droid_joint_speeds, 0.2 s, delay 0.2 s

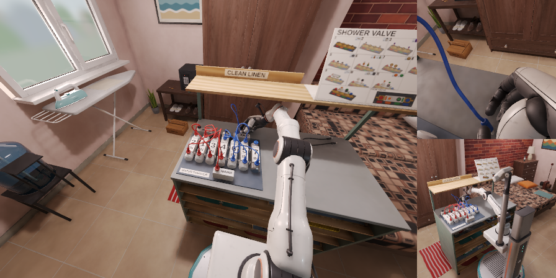R joints 5 63 44 19 77 -29, 825 132 880, -38 61 -70, 92 15 -37, 10, tips 24 45 154, 25 89 156, 9 62 105, -14 57 94, -31 55 85. Torso joints 470. Base. Head 14 43. Camera 24 176 1541, 71 17 -69, 23 -97 0

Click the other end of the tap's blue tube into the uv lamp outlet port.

[0.00, 0.00, 0.00, 0.00, 0.00, 0.00, 1.00, 0.000, 0.005, 0.000, 0.006, -0.020, 0.001, 0.000, 0.000, 0.000, 0.000, 0.000, 0.000, 0.000, 0.000, 0.000, 0.000, 0.000, 0.000, 0.00, 0.00, 0.00]
